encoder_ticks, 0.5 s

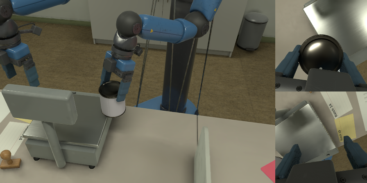R joints 1 58 37 0 -95 -1, 728 -222 272, 0 0 -100, 0 -100 0, 94. L joints -22 20 93 -1 -94 2, 584 15 218, 31 -11 -94, -34 -94 0, 82. Torso joints 750. Camera 1083 389 741, -66 -37 -65, -49 87 1
2054,2710,2467,2048,966,2042,94,1797,2281,3103,2040,983,2070,82,750

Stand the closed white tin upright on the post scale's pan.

2054,2710,2468,2048,966,2042,94,1718,2460,2797,2014,1111,2149,73,751
